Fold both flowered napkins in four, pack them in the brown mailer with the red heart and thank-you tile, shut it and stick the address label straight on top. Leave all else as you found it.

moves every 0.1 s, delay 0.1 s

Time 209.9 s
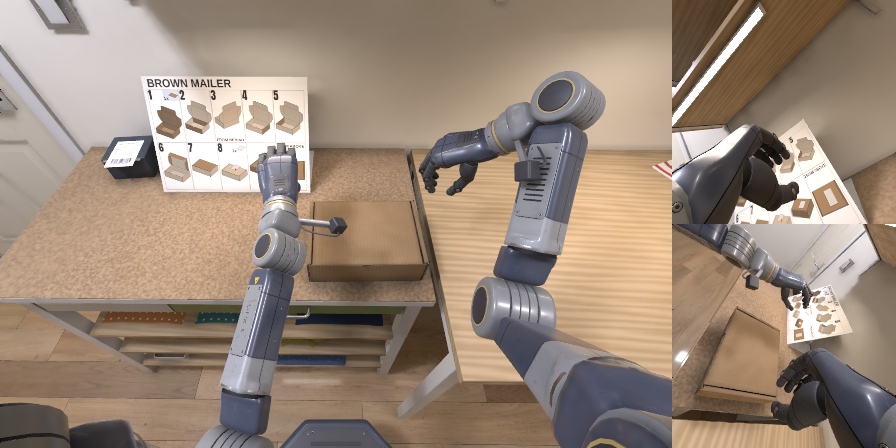C550 R554607358504599511407500538020t515529625i521564626m504564625r487565622l473567609e565609294 L477612379494557582504582443034t515477625i521429626m504429626r487428622l473426609e465630250 E500551

R499519498e500520500 L500519498e501520501
R499519499e500520501 L499519499e501520501
R500519499e500519501 L499519499e501520502
R500519499e500519501 L499519499e501520501
R499516499e500518502 L500516499e502520502
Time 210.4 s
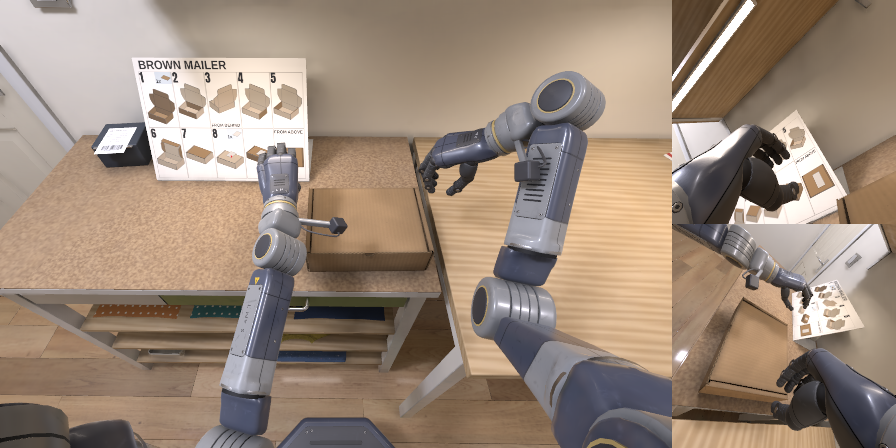C550 R554607358504599511407500538020t515529625i521564626m504564625r487565622l473567609e565609294 L478612379494557582504582443034t515477625i521429626m504429626r487428622l473426609e465630251 E500551

R499509499e501512504 L500509499e502515503
Le502506503
hold
hold
hold
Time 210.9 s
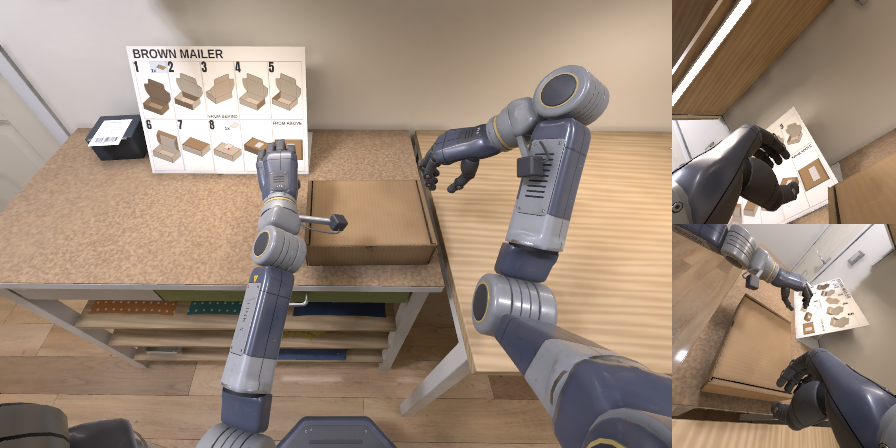C550 R554605358504599511407500538020t515529625i521564626m504564625r487565622l473567609e565608295 L478610379494557582504582443034t515477625i521429626m504429626r487428622l473426609e465630251 E500551

hold
B500502500
B500507500
B500515500
B501524500
B501532500
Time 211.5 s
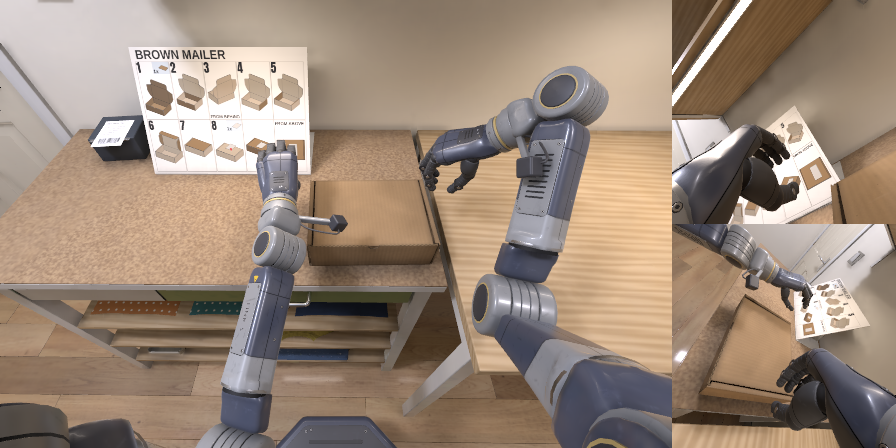C550 R554605358504599511407499538020t515529625i521564626m504564625r487565622l473567609e564608295 L477610379494557582504582443034t515477625i521429626m504429626r487428622l473426609e464630251 E500551

B501539500
B501545499
B501551499
B501557500
B501561500
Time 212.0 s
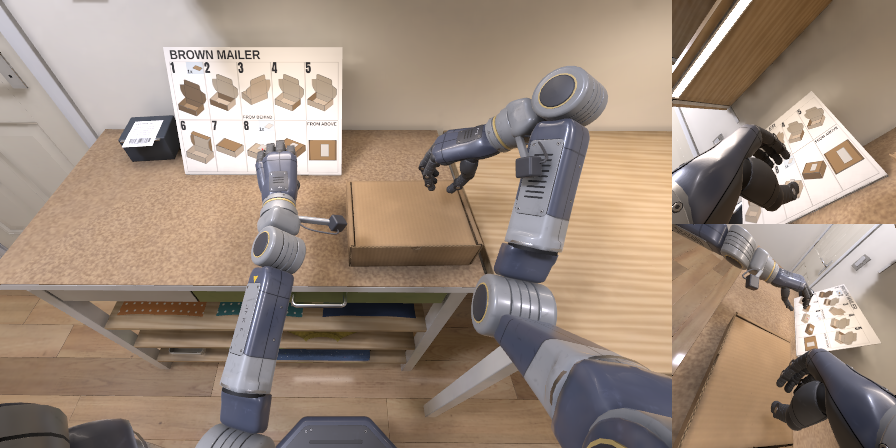C550 R554605358504599511407500538020t515529625i521564626m504564625r487565622l473567609e562608295 L477610379494557582504582443034t515477625i521429626m504429626r487428622l473426609e461630251 E500551

B501564500
B501567499
B501569499
B502569500
B502568500
